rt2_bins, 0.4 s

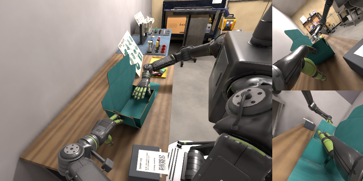R 416 -82 17, -20 50 -85, 1 86 50, 30, tips 57 103 75, 26 143 97, 4 154 102, -18 145 97, -40 123 85. L 435 245 99, -1 -46 -89, 0 89 -46, 92, tips 15 6 125, 24 -101 126, 6 -101 125, -10 -40 66, -21 -39 60. Base. Camera 204 490 592, 34 -70 -63, -92 -40 -5

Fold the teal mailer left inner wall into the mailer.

0 128 128 128 128 128 128 178 125 129 128 128 128 128 128 128 128 128 128 128 128 128 128 128 84 134 113 127 128 28 128 132 127 128 127 127 128 130 128 128 128 129 128 128 129 128 128 128
